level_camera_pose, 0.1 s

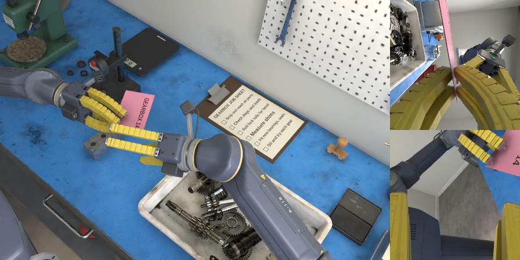R -100 744 541, -87 34 35, 44 85 29, 110. L -124 804 652, 89 -1 -46, 0 -100 1, 0. Camera 1063, 5 78 62, 100 -7 0
R475686385413534535544585529110 L469701413589499454500400501000

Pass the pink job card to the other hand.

R477686390411519541530593523110
